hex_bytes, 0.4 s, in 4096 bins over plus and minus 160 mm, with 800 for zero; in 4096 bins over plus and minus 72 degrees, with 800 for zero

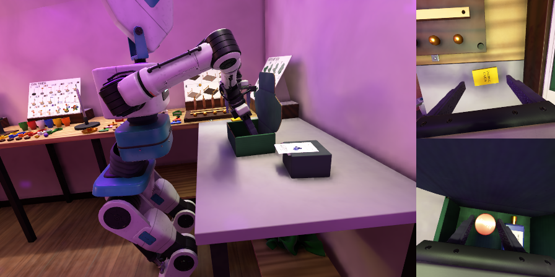R 177 328 915, 40 92 2, 6 0 -100, 65. L 154 280 1301, 0 100 0, 99 0 13, 117. Base. Camera 1170, -3 32 95, 99 10 0

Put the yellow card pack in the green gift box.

8AA80260D8008008007DE800800800800800800162800800800
